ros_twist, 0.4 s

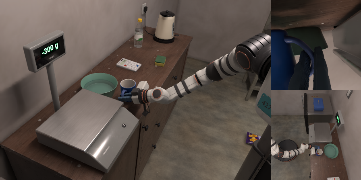R 366 -559 71, 66 -62 -42, 64 76 -12, 12. Camera 659 284 780, -32 -74 -59, -93 35 6

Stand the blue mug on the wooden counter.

twist: {linear: {x: 0.006, y: -0.005, z: -0.032}, angular: {x: 0.03, y: -0.16, z: 0.00}}
gripper: {position: 0.000}
